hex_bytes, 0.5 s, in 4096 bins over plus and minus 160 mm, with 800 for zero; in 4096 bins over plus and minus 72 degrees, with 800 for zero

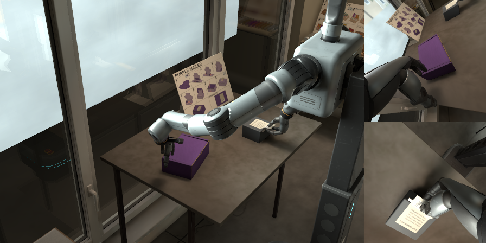R 455 1182 1859, -65 52 55, 40 85 -34, 0, tips 17 38 123, 24 51 124, 6 52 124, -13 48 121. L -65 1115 1503, -2 100 -6, -15 -6 -99, 77, tips 17 0 124, 28 -93 125, 6 -93 125, -17 -93 121. Camera 1263, 0 53 85, 100 0 0

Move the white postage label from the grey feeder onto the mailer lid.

80577876B800800800FF48008008008008008008007F48028008008008007FF800800800800322800800800800800800800800800800800800
